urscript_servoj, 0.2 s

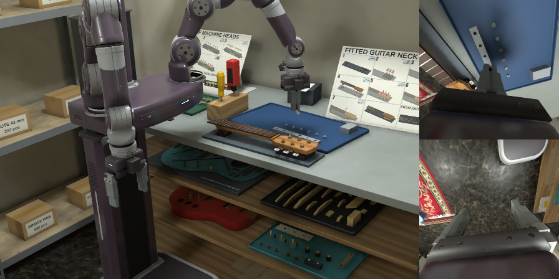R joints 32 18 34 117 0 11 -32, 301 -337 86, 0 0 -100, 0 100 0, 94. L joints 40 22 35 92 0 30 -79, 356 437 116, 1 1 -100, 63 78 2, 5. Torso joints 746. Base. Camera 1300 -1155 767, -60 70 -39, 77 63 -5
servoj([0.5552, 0.3214, 0.5943, 2.0358, -0.0029, 0.1913, -0.5524]) # right
rq_move(0) # right
servoj([0.6985, 0.3902, 0.6031, 1.6089, 0.0008, 0.5207, -1.3825]) # left
rq_move(243) # left
set_torso([0.746])
set_base([0.000, 0.000, 0.0000])

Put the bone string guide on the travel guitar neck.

servoj([0.5558, 0.3214, 0.5942, 2.0357, 0.0014, 0.1915, -0.5573]) # right
servoj([0.5732, 0.3049, 0.6484, 1.7150, 0.0254, 0.4614, -1.6545]) # left
rq_move(255) # left
